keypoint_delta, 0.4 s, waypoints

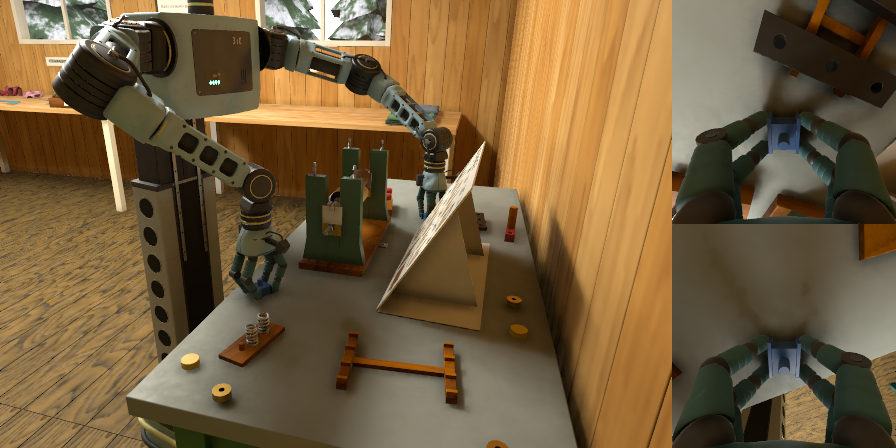R -153 464 856, 0 100 0, -69 0 -72, 28, tips 19 -22 131, 19 23 131, -19 22 131, -19 -22 131. L 279 464 1292, 0 100 0, 15 0 -99, 29, tips 18 23 131, 19 -23 131, -19 -23 131, -19 23 131. Base. Camera 481, 0 36 93, 100 -1 0

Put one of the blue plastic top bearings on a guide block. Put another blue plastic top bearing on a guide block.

R500459500488500489512500511t500518493i500472488m500473488r500526489 L499457499497500518503500484t500478490i500533484m500534484r500466483 B500500500
